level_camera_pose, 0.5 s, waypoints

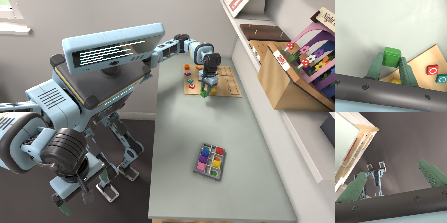R -197 585 259, 0 100 0, -63 0 -78, 110. L 258 758 961, 0 100 0, -59 0 81, 33. Base. Camera 856, 4 70 72, 100 -5 0
R451646315500600500437500422110 L565690490500600500441500581033 B500500500

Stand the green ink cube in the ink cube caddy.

L564689441500600500424500565000
